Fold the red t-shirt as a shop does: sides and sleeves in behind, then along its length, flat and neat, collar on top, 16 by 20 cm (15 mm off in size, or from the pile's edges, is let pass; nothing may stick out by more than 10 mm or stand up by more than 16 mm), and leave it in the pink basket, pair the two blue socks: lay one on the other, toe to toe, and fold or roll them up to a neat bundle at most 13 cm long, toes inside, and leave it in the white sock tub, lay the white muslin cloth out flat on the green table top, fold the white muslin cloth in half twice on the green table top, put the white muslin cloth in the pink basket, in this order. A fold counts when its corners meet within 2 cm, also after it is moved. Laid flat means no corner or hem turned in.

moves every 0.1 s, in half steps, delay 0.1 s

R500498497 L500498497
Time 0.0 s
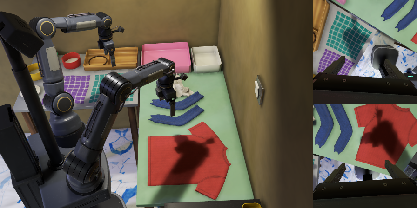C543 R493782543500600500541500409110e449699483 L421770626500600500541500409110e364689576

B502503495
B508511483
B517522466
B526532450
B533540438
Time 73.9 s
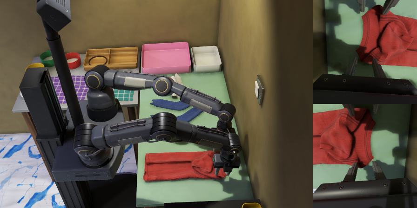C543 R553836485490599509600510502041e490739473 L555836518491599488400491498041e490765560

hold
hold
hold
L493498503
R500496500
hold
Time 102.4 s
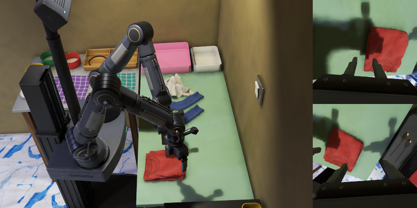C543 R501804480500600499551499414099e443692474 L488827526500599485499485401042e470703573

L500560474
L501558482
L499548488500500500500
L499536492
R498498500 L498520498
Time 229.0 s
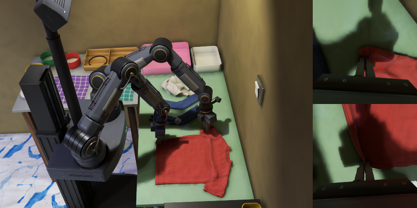C543 R480843542490599490503490401004e452716532 L544843560506599491554489417004e489726579

R498490494510500501500 L499462488510514501500
R497484494512500499500 L497450484512518501500
R497482492514500499500 L498446474516522501500
R497482490518500501500 L499448466518524501500
R497486486518500501500 L500456454518524501500
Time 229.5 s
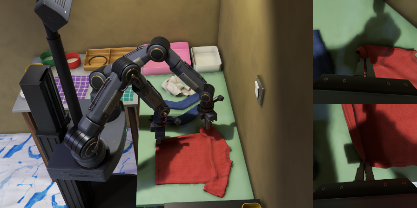C543 R480840540489599499503500400004e455711522 L544833556505600500541499409004e485721571

R499486484518500501500 L500462448518524499500
R499488484518500499500 L498470446518526499500
R499488482518502499500 L499472440518526499500
R497492482518500501500 L501480438518524501500
R497494482518500501500 L501486438518524501500
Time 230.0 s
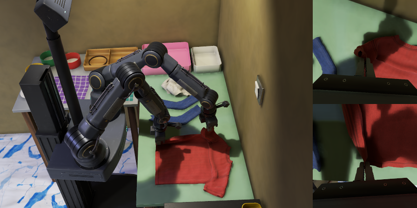C543 R480837536489598515502516401004e461708505 L544824542506599515520514403004e482721557

R497496482518500499500 L501496440518524501500
R497498484518500499500 L499500440518526499500
R497498484518500499500 L499506440518526499500
R497500484518500501500 L499508444518526499500
R499500486518500501500 L500514450518524501500
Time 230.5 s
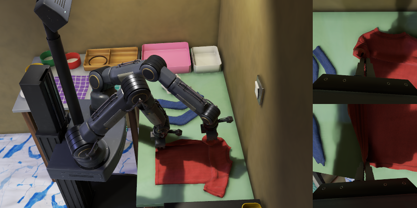C543 R480836531489594531502531405003e467710487 L545824526510595530498530405004e480730543

R499502486518500501500 L500518454516524501500
R499504488518500499500 L499524460516526501500
R497506490518502499500 L499528464516526499500
R497506492518500499500 L498530472518524499500
R498506494518500499500 L498530478518524499500
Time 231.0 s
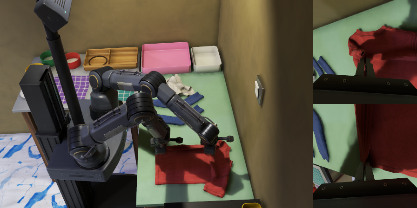C543 R480837528488588546502546411003e471717468 L545830515518590541477544413004e478743532

R498506496516500501500 L499530484516524499500
R498506498514500501500 L501530490514522499500
R498506500512500501500 L498526494512518501500
R500504500510500499500 L498518498510512501500
L498508500504508500500
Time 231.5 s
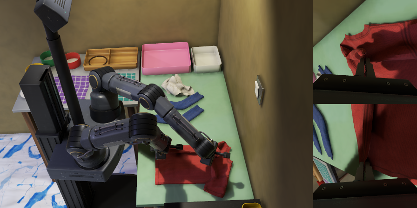C543 R480839527488581557502557418003e472725455 L545838512525584549461555426004e476752527

hold
hold
hold
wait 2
R498500504 L500498504
L500500506
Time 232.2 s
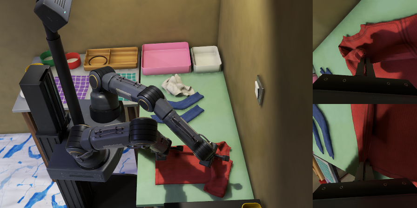C543 R480839527488581558502559419003e472725455 L545838512527583549460555427004e476752527

R498500504
hold
hold
R498498502500500500504 L498498502500500500504
L498496500
R498498500500500500507 L498496500500500500508
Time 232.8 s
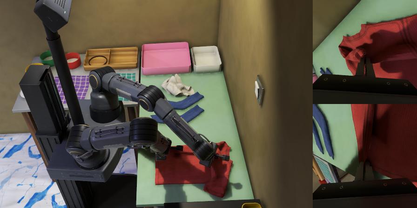C543 R480839527488581558502559419003e472725455 L545838512526583549460556427005e476752527

hold
hold
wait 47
R498498502500500500505 L496498502500500500505
R498498500 L496498500
hold
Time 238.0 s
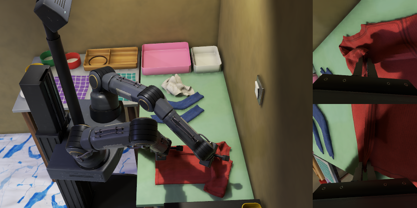C543 R480839527488580558502559419013e472725455 L545838512526583549460556427012e476752527

hold
R500498502
hold
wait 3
R499498490 L493498491
R498498478 L486498479
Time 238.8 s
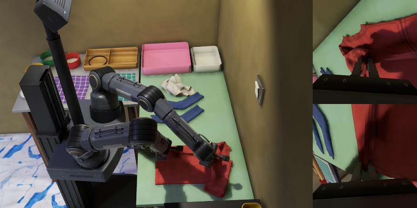C543 R480839526488580558502559419015e472725454 L545838511526583549460556427017e476752526

R499498466498500500500 L480498470
R499494462496500500507 L479494468496500500506
R499476464486500499500 L484476473484502499500
R498458470476500500511 L492458479470504498510
R498454474472500500500 L493452483466504499500
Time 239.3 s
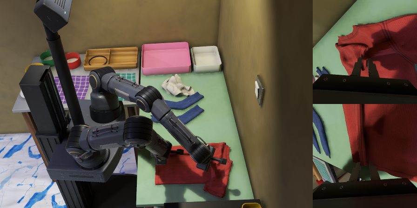C543 R480835517488585551502551414026e466716456 L541834503528588540459548422017e474745526

R500464470474500500503 L492460479468504501513
R499476462478500500500 L494472473472504502500
R498484456480500500503 L496478470476504502500
R496490453480500498500 L495484465478504502500
R496490450480500498503 L495486461478502502506
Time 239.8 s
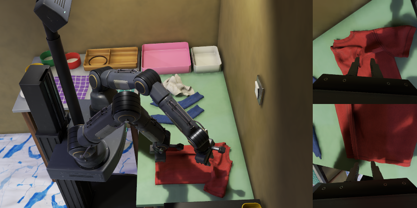C543 R480829507489594533502533406032e458704467 L540827496527595516456528415030e474733533

R496490446480500498500 L493488459476502502500
R497494442482500501500 L494490455478502502500
R495496441482500501500 L494492453478504502500
R495496443484500501504 L496494455482504503503
R494496453486500499500 L497494464484502503500
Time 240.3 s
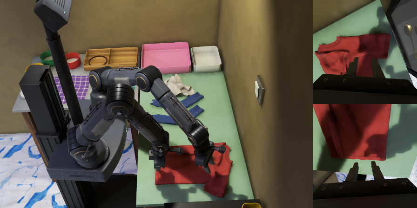C543 R479827492489598518502518402039e453699470 L539825484525597497453510412039e476732536

R495498463490500499500 L496498472488502501500
R498500480 L497498486
hold
hold
L498498502
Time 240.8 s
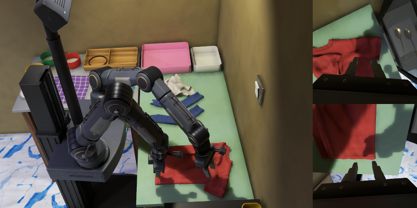C543 R479827486489598514502514401039e452699470 L539825480525597492452505412039e476732536

hold
R498498502
R498500500498500500500 L500502496
R498504496 L501506482
R499510492498500500500 L505512468498500502500
R497516488498500500500 L508518456
R497522488496500500500 L510526457
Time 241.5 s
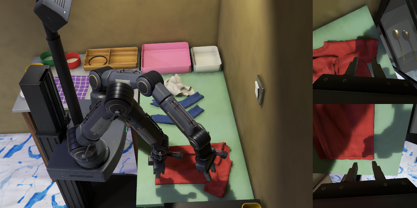C543 R479829484489599512502513401039e454700470 L540827474524597491452504412039e477740532

R499530490496500500500 L505534460500500502500
R499534492496500500500 L504542472
R498536494 L503544486
R498534496 L500540494
R498530500 L500534498
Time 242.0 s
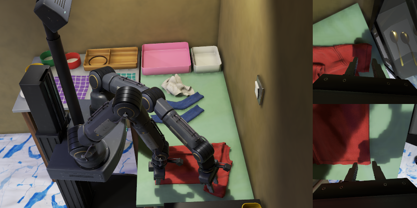C543 R479838482489599510502510401039e461706470 L541838467523597492452504412039e477756527

R500520502 L500522500
hold
hold
L498498504
hold
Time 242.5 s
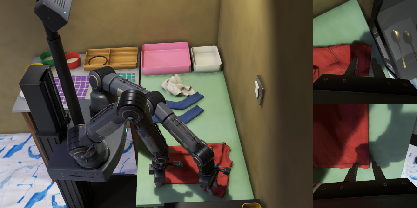C543 R479841482489599510502510401039e463708470 L542841467523597491452503412039e477759527

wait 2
L498498502
R498500502 L498500502
R498502502 L500502502
L500504502
R498502502 L500504502
R498504502 L498504502
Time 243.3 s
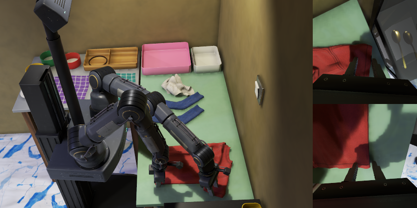C543 R479841482489599510502510401039e464708470 L542842467523597491452503412039e477760527

L500504502
hold
L498502502
R498500502
hold
R498500502500500500495 L498502504500500500495
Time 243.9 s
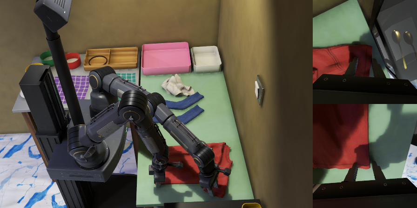C543 R479842482489599510502510401039e464709470 L542842467523597491452503412039e477761526

R500500504
R500500506500500500491 L500504506500500500490
R497500508 L499504508500500500490
R498500506498500500494 L499504508500500500494
R498500506 L499504508
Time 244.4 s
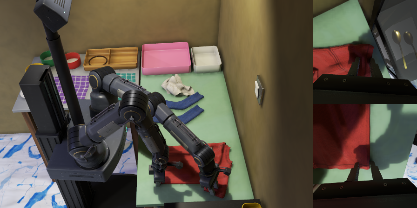C543 R478843483489599510502510401024e465709471 L543842467523597491452503412029e478760527

R500502506500500500496 L501504508500500500490
R499502508 L501504508500500500490
R499504508500500500495 L499504508
R499502510 L499504508502500500497
R499502510500500500496 L499504508502500500492
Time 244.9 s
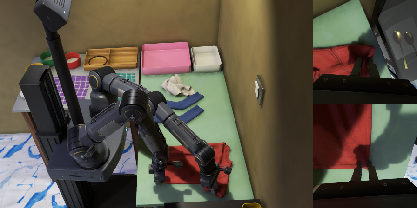C543 R478843484489599509502509400016e465709473 L543842468523597491452503412016e478760528

L499504508
R497500508502500500496 L499504508500500500497
R497500508 L501504508
R498500506500500500497 L499504508500500500497
R500502506 L499504508
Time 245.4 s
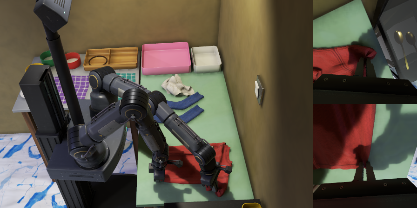C543 R478843485489599510502510401004e465709473 L544842469523597491453503412004e479760528

R500502506 L499506508
R498502506 L499506508
R498500506 L499504510
R498502504500500500490
R498502504 L500506506
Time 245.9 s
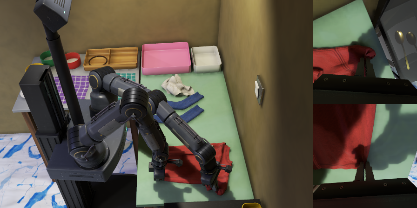C543 R478843486489599510502510400003e465709474 L544842470523597491453503412004e479759529

hold
hold
L498504506
hold
hold
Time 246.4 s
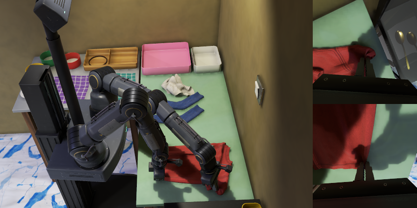C543 R478843486489599510502510400003e465709474 L544842470523597491453503412004e479759529

L498506504
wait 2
R498498502498498500500 L498492506498496502500
R498494502494498500500 L499478508494492502500
R498488504490500499500 L499460514490488501500
R497484508486500501500 L496450520488482501500
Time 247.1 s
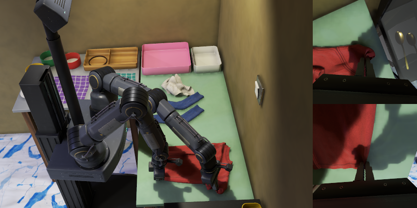C543 R478842486489599507502507400003e465708478 L545840471523597489456500410004e480753531

R497482510484500501500 L498444530484478501500
R499482512482500499500 L499446540482476501500
R499484516482500499500 L498452552482476503500
R499486518482500501500 L495462556484474503500
R499488518482500501500 L497468560484474503500
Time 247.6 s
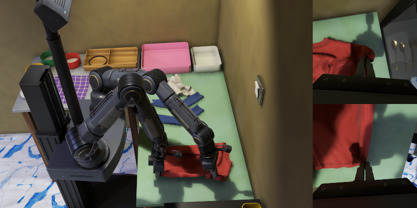C543 R478838489490599493502493400003e461705495 L544827481525595480475486404004e480732542

R498490520480500498500 L497472564482474503500
R498492520480500498500 L498482568482474503500
R498496520482498499500 L499490566482474501500
R497498518482498501500 L499498566482474501500
R497498518482500501500 L497502564482474501500
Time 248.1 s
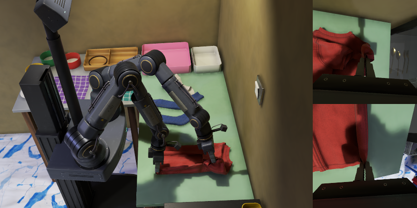C543 R478836494490597477503477403003e456707514 L544823497529591471498471404003e480720555

R498500520480500498500 L497508562482474503500
R499502516480500498500 L497512556482474503500
R499504514480500498500 L498520550482474503500
R497504514482500501500 L498526544482474501500
R497506510482500499500 L497530536482474501500
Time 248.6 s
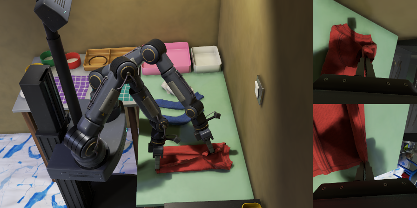C543 R478837498491591460502460408003e451713530 L544826512535586464520456413003e482718567

R498506506482500499500 L498530528482474501500
R498508506482500499500 L496532520482474503500
R498508504484500501500 L499532514484476503500
R498506502488500499500 L499526510488482501500
R498504500490500499500 L498520504490488499500
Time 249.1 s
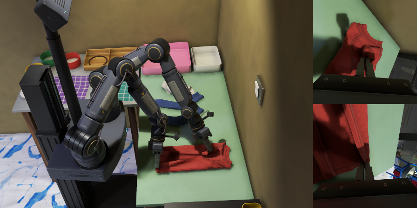C543 R478839500491584447502447415003e447721540 L544835518543581460539444427003e487723572

L498510502494492500500
hold
L498498498
hold
hold
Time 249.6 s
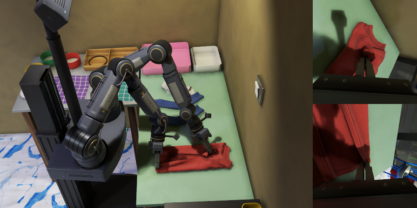C543 R478839500491582444502444417003e447722542 L544837518545580459542441431003e488724573

hold
L498498498
R498498498 L498498496
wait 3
R498500500500500500510 L498500500500500500510
R498500500500500500504 L498500500500500500505
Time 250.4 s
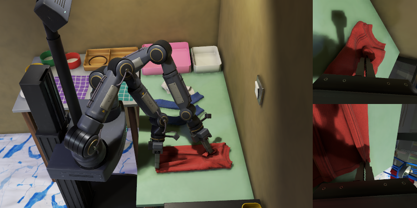C543 R478839500491583444502444417003e447722541 L544837518545580459542441431003e488724573

R498500500500500500507 L498500500500500500509
R498498500
R498498502500500500505 L496498502500500500506
hold
hold
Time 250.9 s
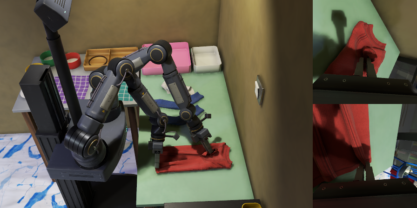C543 R478839500491582444502444417016e447722541 L543837518544580459542441431019e488724573

R500498500 L498500500
hold
hold
hold
R497500510 L493498507
R496500520 L487498517
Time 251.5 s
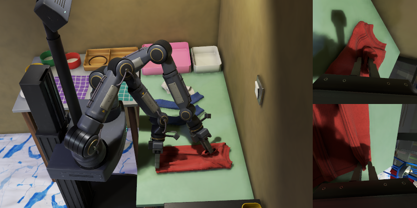C543 R478839501491582444502444417016e446722542 L543837519544580459542441431019e488724574

R496498530 L482498527
R497496532500500500503 L479498530502502500500
R500494526504500500500 L484494529504508500500
R500490520510500501505 L488492523508516503503
R503484514514500499500 L493484517512522505500
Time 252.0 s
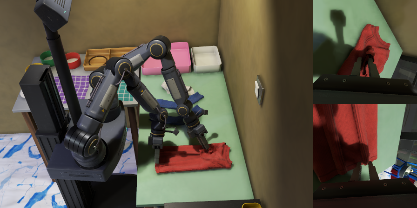C543 R478838508491584447503447416021e445721542 L539836526542581459538444427019e487722581

R503476512516500499503 L493476515516526505505
R501468508514500501500 L495468514516526505500
R500466506514500501500 L499466512514524503500
R500470502512500501500 L503472506510518503500
R500476500508502499500 L502478504508514503500
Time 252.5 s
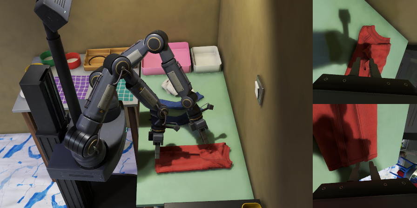C543 R479831511491590458503458409024e444711533 L539829529530587462524454414024e484717585

R498488498504502500500 L500486500504508502500
R498494500502500500500
L498498500
hold
R500500498500500500503 L500498500502500500503
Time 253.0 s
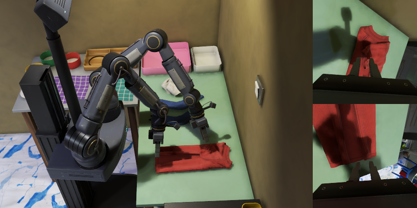C543 R479829511490591460502460409024e444709531 L539828530528588462521456413024e484717586

R506496495502496500500 L502496500504506498500
R513492491506490498504 L504494500506512497504
R523488486510482499500 L506492502510520495500
R531488485512478499500 L510490503512526495503
R540486481514476499500 L514488503516532495500
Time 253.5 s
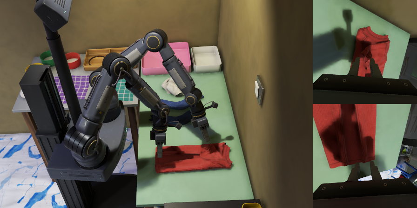C543 R484828508495593464512465407028e446706525 L541826530525590465508462408030e484717585

R544486482514474499504 L514488505517534493500
R546486482516472499500 L512488503517534493500
R545486484516472499500 L512490505517532493504
R547488484516472499500 L514490503519534494500
R547488484516472499504 L514490503519534494500
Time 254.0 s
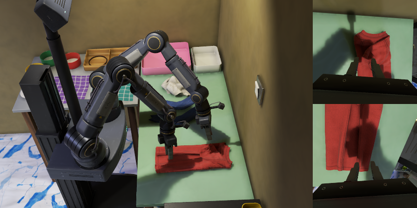C543 R496824504502597477535478409032e452702510 L545824532521594472478477405034e485718585

R549490486516472499500 L514492503517534493500
R551490488516472499500 L512494503517534493504
R549494488514472499500 L512494505517534493500
R551494488516472497504 L512494503519534494500
R553496490516472499500 L512496503519534494500e510514495
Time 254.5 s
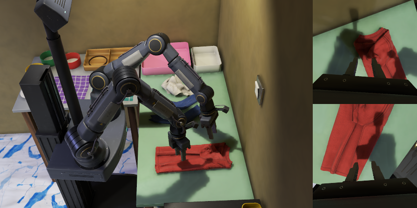C543 R509823501506599492557490418040e458702493 L549822533519596481449493414038e486721582

R553496490514472499500 L512498501517534493503e510516495
R553498490508468497500 L512498503512534495500
R553498492502464496500 L510498501510536497500
R557498495500462496500 L512498501508538497500
R556500497500464496503 L512500501508536497500
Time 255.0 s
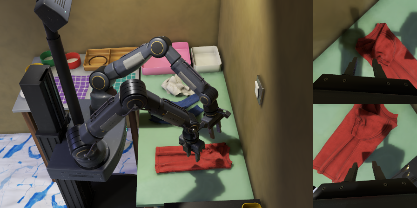C543 R524822499508600501578494438040e465708482 L552822533518597486424504435041e489724582

R561500495500462494500 L512500501508536497500
R560502497500462494500 L510502499510536499503
R562502499498462494500 L512502499510538497500
R564502499498462494500 L512502497508538497500
R564502501500462494500 L510502499508536497500
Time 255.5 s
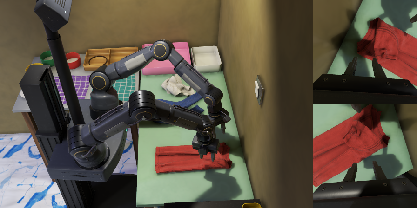C543 R540823498512599504594490468043e473717477 L556823533516598489407510464041e491729582

R566504499500462496500 L510502497508536497500
R562504501500464496500 L510504497508534499500
R558504503500468496503 L510504497508532499500
R546504502498474496500 L506504497508526499500
R532504503498482496500 L502504496504520498500
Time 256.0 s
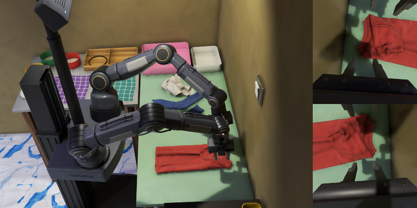C543 R556824498513599508599487498043e480731475 L559825532514599492401513493044e493734580

R516500501500490496500 L502500498502510498500
hold
L498498500
hold
hold
hold
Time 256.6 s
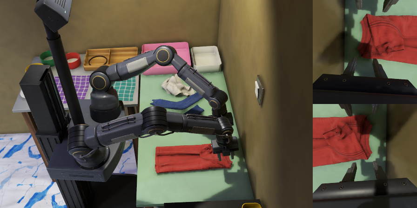C543 R558825498514599509599486502046e481732475 L559825532514599492401514498044e494735580

hold
hold
R500498502
hold
R498498502
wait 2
R506508502500500506500 L504508502500500506500
R514520505499500512500 L514518503499500514503
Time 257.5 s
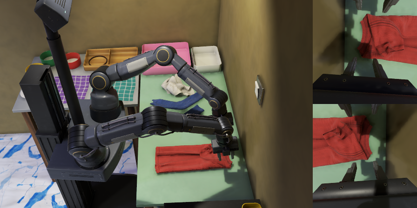C543 R559825499513599509599487502046e482734476 L559825532513599492401513498044e494736580

R519536508501500518500 L520532506500502522500
R520544506500500520500 L518542505500502526500
R510550503501500514500 L510550503498500520500
R504548502500500506500 L504550500499500510503
R500540500 L500540500
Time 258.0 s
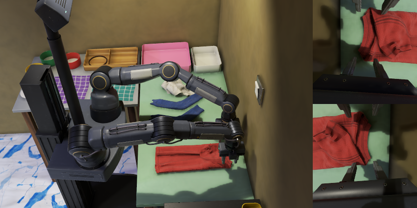C543 R563836500500600509600500502046e488756482 L564836532496599491400496498047e499756573

R498532500 L498530502
R498518498 L498518502500500500500
hold
hold
hold
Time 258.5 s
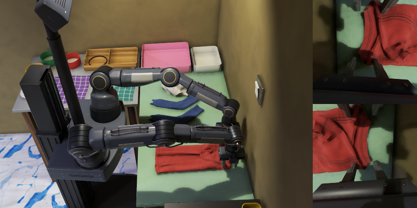C543 R563841500500600509600500502046e489760483 L564841532495599491400495499047e499760571

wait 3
L496496502
hold
L498498502
hold
hold
